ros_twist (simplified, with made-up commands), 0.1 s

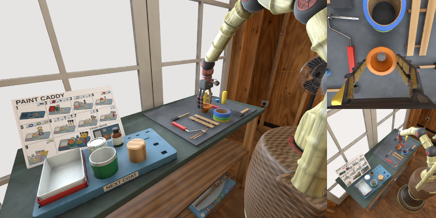R 698 -15 907, 1 0 -100, -37 93 0, 93. Base. Camera -153 516 1278, 89 -24 -38, -27 -96 -4

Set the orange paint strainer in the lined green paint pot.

twist: {linear: {x: -0.001, y: 0.002, z: 0.035}, angular: {x: 0.00, y: 0.00, z: 0.00}}
gripper: {position: 0.091}
cmd_vel: {linear: {x: 0.000, y: 0.000}, angular: {z: 0.00}}
